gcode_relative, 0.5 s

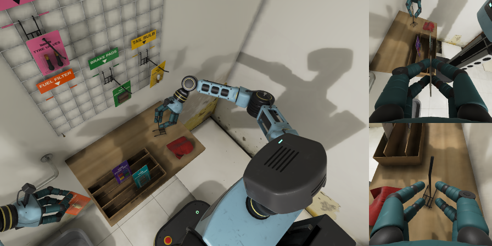R 530 -101 869, -6 72 -69, 100 4 -5, 18, tips 19 -17 131, 19 16 131, -19 17 131, -19 -18 131. L 425 362 1048, -13 -78 -61, -96 -6 28, 0, tips 19 6 130, 19 -6 130, -19 -6 130, -19 6 130. Base. Camera 148 285 1818, 29 -42 -86, -66 -73 14

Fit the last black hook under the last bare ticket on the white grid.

T1 G91 G1 X-0.9 Y14.8 Z-11.5 A-0.3 B0.1 C0.0 S13.9
T1 M100 (thumb) 0.0 2.2 -0.6
T1 M100 (index) 0.0 0.6 0.4
T1 M100 (middle) 0.0 -0.2 0.2
T1 M100 (ring) 0.0 2.1 -0.1
